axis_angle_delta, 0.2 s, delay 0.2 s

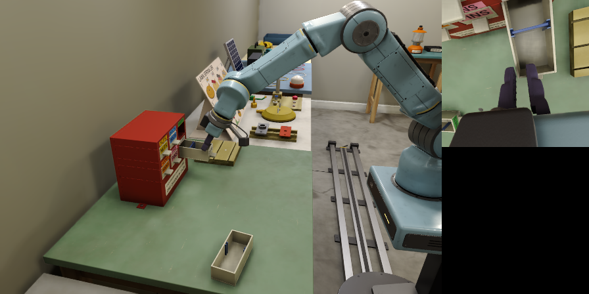R 708 87 130, 45 -4 -89, -8 -100 0, 14. Base. Camera 522 917 552, 15 -88 -45, -99 -16 -1

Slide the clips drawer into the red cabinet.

position: -2.8 -1.4 -0.9; rotation: 0.29 0.96 0.00 1.1
